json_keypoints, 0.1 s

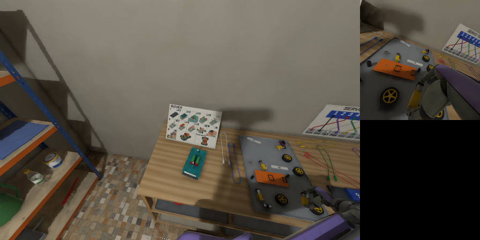R 411 -423 914, 8 24 -97, 95 -30 1, 35, tips 15 7 122, 16 81 123, 7 33 70, -8 28 64, -17 31 57. Base. Camera 45 185 1680, 75 13 -65, 17 -99 0
{"arm": {"points": [401.3, -452.2, 1030.3, 385.2, -414.8, 914.1, 437.4, -431.5, 914.5], "thumb": [15.1, 7.2, 122.5], "index": [15.7, 81.3, 123.0], "middle": [6.7, 32.7, 70.0], "ring": [-7.7, 28.4, 64.3], "little": [-17.0, 31.2, 56.8]}, "base": [0.0, 0.0, 0.000]}

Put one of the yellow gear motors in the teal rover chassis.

{"arm": {"points": [401.5, -451.9, 1030.5, 392.8, -416.8, 914.4, 430.3, -428.7, 914.6], "thumb": [15.6, 27.9, 119.4], "index": [17.1, 59.6, 120.9], "middle": [6.7, 32.8, 69.9], "ring": [-7.8, 28.4, 62.9], "little": [-16.6, 31.3, 57.4]}, "base": [-1.1, -11.4, 0.000]}
